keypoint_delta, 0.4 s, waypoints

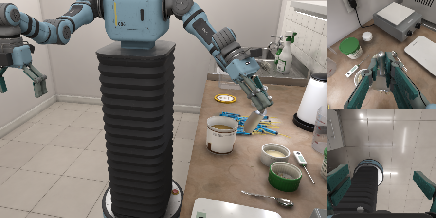R -437 294 775, 0 100 0, -98 0 20, 120. L 296 295 717, 46 67 -58, -82 7 -56, 14. Camera 536, 0 41 91, 100 0 0

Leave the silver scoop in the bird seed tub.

R500500500504500499496500501 L445486586473511504455512480
